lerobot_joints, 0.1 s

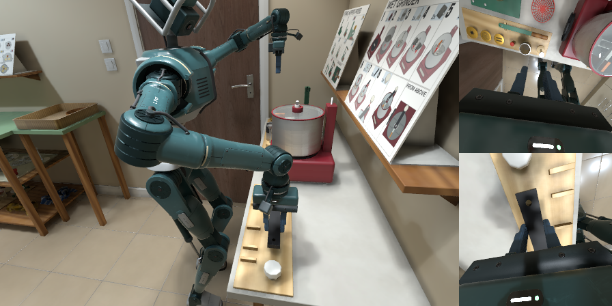R joints 79 82 -105 111 -101 66 -52, 353 -403 62, -1 1 -100, -99 11 1, 31. L joints 113 52 -88 103 -71 107 -133, 420 245 375, -2 1 -100, -12 -99 -1, 32. Torso joints 437. Base. Camera 306 -905 551, -11 88 -45, 99 8 -7
{"right_j1.pos": 78.8, "right_j2.pos": 81.5, "right_j3.pos": -105.1, "right_j4.pos": 111.0, "right_j5.pos": -101.1, "right_j6.pos": 66.4, "right_j7.pos": -51.6, "right_grip.pos": 28, "left_j1.pos": 113.2, "left_j2.pos": 52.5, "left_j3.pos": -88.1, "left_j4.pos": 102.9, "left_j5.pos": -70.6, "left_j6.pos": 107.1, "left_j7.pos": -133.3, "left_grip.pos": 29, "t1.pos": 436.7, "forward.pos": 0.0, "left.pos": 0.0, "turn_left.pos": 0.0}

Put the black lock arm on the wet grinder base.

{"right_j1.pos": 83.3, "right_j2.pos": 81.2, "right_j3.pos": -100.3, "right_j4.pos": 115.3, "right_j5.pos": -97.9, "right_j6.pos": 75.3, "right_j7.pos": -54.4, "right_grip.pos": 0, "left_j1.pos": 113.2, "left_j2.pos": 52.5, "left_j3.pos": -88.1, "left_j4.pos": 102.9, "left_j5.pos": -70.7, "left_j6.pos": 107.1, "left_j7.pos": -133.3, "left_grip.pos": 29, "t1.pos": 436.7, "forward.pos": -0.1, "left.pos": -0.2, "turn_left.pos": 0.0}
